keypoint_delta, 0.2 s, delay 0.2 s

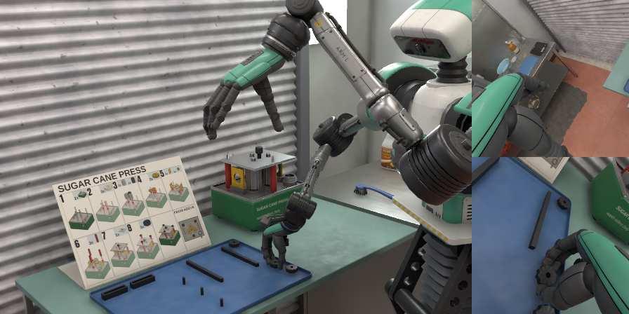R 82 718 1489, 0 100 0, -52 0 85, 27, tips 15 24 125, 24 66 126, 6 65 126, -10 40 66, -21 39 60. L 7 213 964, 0 100 0, 98 0 19, 96, tips 15 12 123, 21 -106 124, 4 -106 125, -13 -107 122, -28 -104 102. Base. Camera 739, -1 26 96, 100 4 0

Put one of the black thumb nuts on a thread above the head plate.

R500494500491501514508501486t501509499i500497499m500497498r500500497l501500497 L500500500 B500500500
